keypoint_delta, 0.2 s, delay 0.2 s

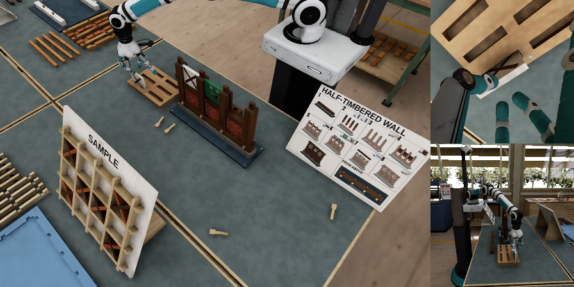R -386 882 1086, 1 100 -1, -69 0 -72, 28, tips 0 -22 146, 111 -36 131, 13 18 147, -13 18 146, -113 -36 129. Base. Camera 1007, -1 81 59, 100 1 0

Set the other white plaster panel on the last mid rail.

R500511502501500503495499497t500500500i502499498m500500500r500500500l501500500 B500500500
